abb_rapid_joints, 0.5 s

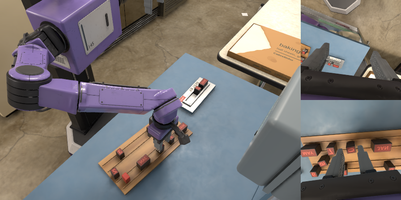R joints 118 44 51 92 -44 -86 -105, 548 -257 78, 0 0 -100, -22 -98 0, 32. L joints 154 55 71 127 0 -121 111, 298 169 310, 0 0 -100, 0 100 0, 94. Torso joints 652. Camera 698 -629 773, -30 57 -76, 88 47 0
T_ROB_R: MoveAbsJ [118.4,44.1,51.2,91.7,-44.5,-86.0,-105.0], vmax, fine, tool0;
T_ROB_R: g_MoveTo 31.8;
T_ROB_L: MoveAbsJ [153.6,55.3,71.3,127.0,-0.1,-121.1,110.6], vmax, fine, tool0;
T_ROB_L: g_MoveTo 94.0;
Set_torso [651.8];

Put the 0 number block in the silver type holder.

T_ROB_R: MoveAbsJ [114.6,43.5,50.0,91.4,-48.5,-80.6,-106.0], vmax, fine, tool0;
